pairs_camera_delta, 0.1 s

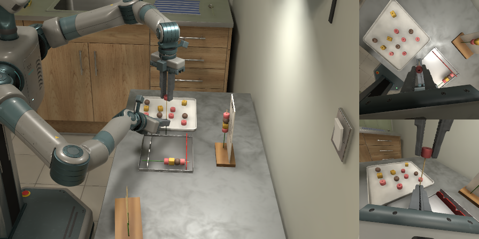R -55 12 1810, 54 2 84, 79 34 -52, 2. L -50 -90 1750, -3 86 52, 79 34 -51, 21. Base. Camera 1005, 3 -86 -51

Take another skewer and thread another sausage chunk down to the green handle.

R: position x=+0 y=+3 z=+1 rotation rx=-0.2 ry=-0.1 rz=+0.2 grip=-2 | L: position x=+0 y=+2 z=+1 grip=+10 | base forward=+0 left=+0 turn_left=+0.0
